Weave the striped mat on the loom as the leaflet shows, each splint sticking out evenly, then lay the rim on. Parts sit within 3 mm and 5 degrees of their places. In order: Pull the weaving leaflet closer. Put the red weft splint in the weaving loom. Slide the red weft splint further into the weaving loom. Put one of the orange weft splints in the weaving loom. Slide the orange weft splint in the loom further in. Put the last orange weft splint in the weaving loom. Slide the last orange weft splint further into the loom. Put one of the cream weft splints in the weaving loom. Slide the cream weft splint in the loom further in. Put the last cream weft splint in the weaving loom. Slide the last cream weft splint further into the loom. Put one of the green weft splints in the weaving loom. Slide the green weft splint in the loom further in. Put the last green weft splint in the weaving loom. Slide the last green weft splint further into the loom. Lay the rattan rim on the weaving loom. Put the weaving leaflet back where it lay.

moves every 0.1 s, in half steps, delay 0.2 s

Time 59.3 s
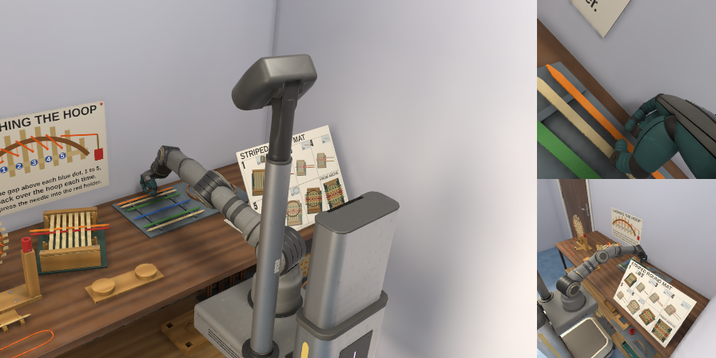C527 R413738671499600501433499574007t514525590i515554592m505536562e474682587

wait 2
R502500501t500502500i500496499
Rt501504500i501494499
Rt500504500
Ri501495500
Rt500502500i501495500
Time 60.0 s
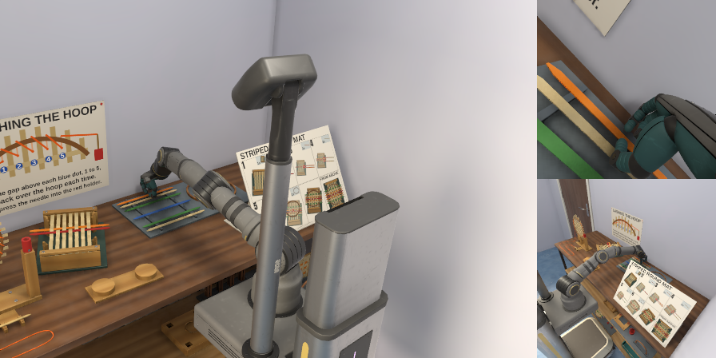C527 R413739671499600501433498574004t514527590i515551592m505536562e474682587

Rt500499500i500497500
Rt500500499i500499499
Rt500503497i500497497m500500498
Rt501504498m500500497
R500494500t501505498i501496498
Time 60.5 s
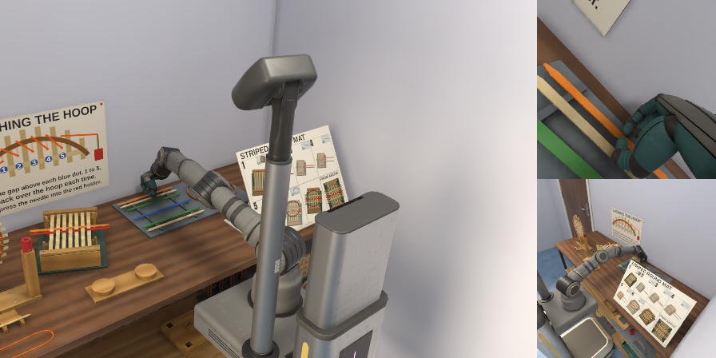C527 R413739671499600501433498574001t514528590i516547592m505536562e474682587

R500488500m500500497
R500474500m500500497
R502462501
R502458501m500500497
R503460499
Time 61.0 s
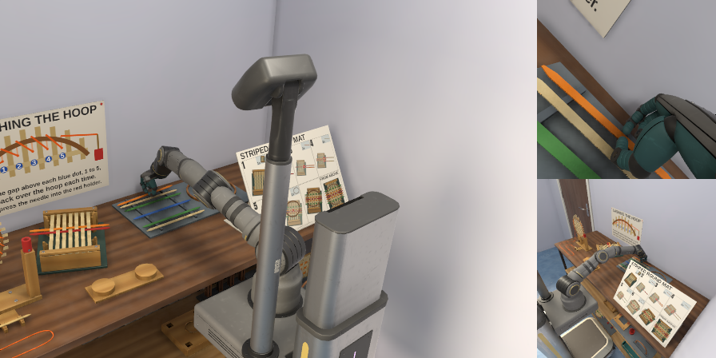C527 R413737671499600501433498574001t515528590i516547591m506537558e474682587

R503472499
Rm500500498
hold
hold
Rm500501499
